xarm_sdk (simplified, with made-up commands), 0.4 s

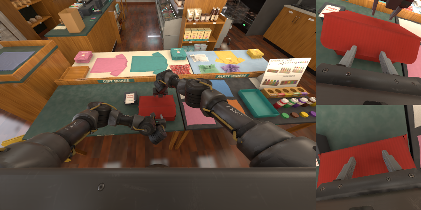R 698 -16 967, 39 2 -92, 6 -100 0, 70. L 488 11 978, 84 5 -54, 6 -100 0, 60. Base. Head 0 54. Camera 123 0 1631, 58 0 -81, 0 -100 0
right.set_servo_cartesian([698.3, -16.1, 966.7, 179.9, -23.0, 3.6])
right.set_gripper_position(543)
left.set_servo_cartesian([488.3, 11.1, 977.8, 180.0, -57.0, 3.3])
left.set_gripper_position(466)
base.move(0.0, 0.0, 0.0)
head.move(0.0, 54.4)

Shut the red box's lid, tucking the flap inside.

right.set_servo_cartesian([698.0, -33.8, 966.3, 179.9, -23.0, 1.9])
left.set_servo_cartesian([488.4, -0.3, 977.5, 180.0, -57.0, 1.5])
base.move(0.0, 0.0, 2.4)
head.move(-0.1, 54.4)
